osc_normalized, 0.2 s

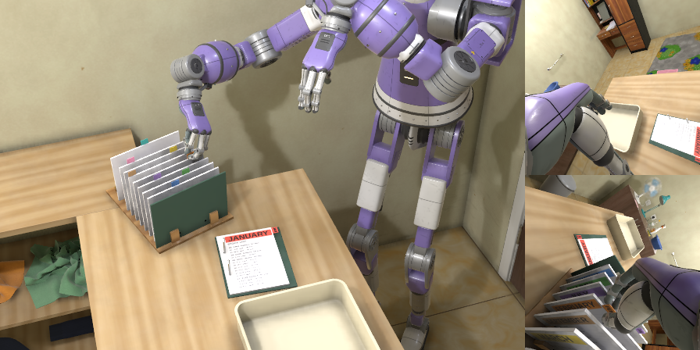R 460 -442 170, 39 -19 -90, 44 90 0, 13, tips 15 33 124, 24 61 126, 7 61 125, -10 40 66. L 480 -66 475, 0 0 -100, -100 0 0, 96, tips 15 12 123, 21 -106 124, 4 -106 125, -13 -107 122. Base. Camera 1766 554 1378, -67 -40 -62, -49 87 -4

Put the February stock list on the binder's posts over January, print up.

[0.000, 0.000, 0.000, 0.000, 0.000, 0.000, 0.88, 0.000, 0.024, -0.003, -0.003, -0.031, 0.000, 0.000, -0.029, -0.002, 0.000, 0.000, 0.000, 0.000, 0.000, 0.000, 0.000, 0.000, 0.000, -1.00, 0.000, 0.000, 0.000, 0.000, 0.000, 0.000, 0.000, 0.000, 0.000, 0.000, 0.000, 0.000, 0.000, 0.000, 0.000]
